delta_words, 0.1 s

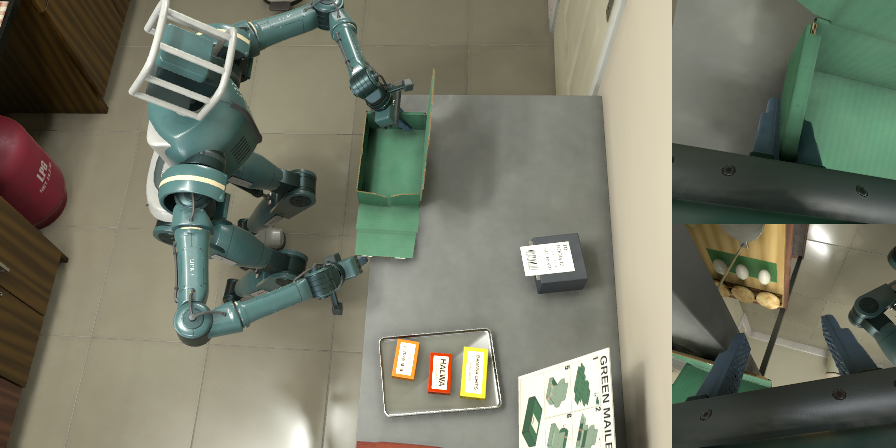R -180 1791 768, 26 79 55, -91 39 -12, 70. L -17 1749 1157, 49 87 -6, -11 0 -99, 9. Base. Camera 2591, -11 89 44, 99 12 0

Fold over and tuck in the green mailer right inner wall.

R right 3 up 28 away 10 ccw 1 open 1 L right 1 down 3 near 2 tipright 1 close 4 B500500500
